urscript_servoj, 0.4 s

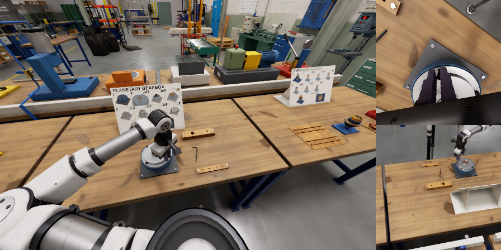R joints -93 91 84 132 85 94 75, 558 158 102, 0 -1 -100, -91 41 -1, 9. Torso joints 690. Base. Camera 252 13 607, 72 12 -68, 16 -99 0
servoj([-1.6166, 1.5822, 1.4685, 2.3053, 1.4922, 1.6320, 1.3042])
rq_move(235)
set_torso([0.690])
set_base([0.000, 0.000, 0.0000])

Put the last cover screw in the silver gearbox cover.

servoj([-1.6216, 1.5648, 1.4815, 2.2877, 1.4794, 1.6276, 1.3260])
rq_move(255)
